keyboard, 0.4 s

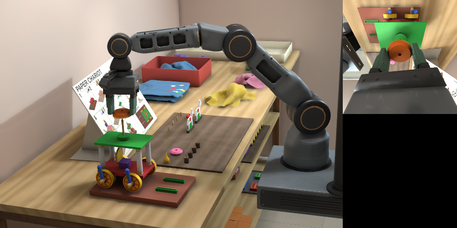R -173 563 1570, -4 99 -14, -98 -1 18, 55. Base. Camera 815, -2 35 94, 100 5 0

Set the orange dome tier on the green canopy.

> a1 f8 s1 e1 l1 x4
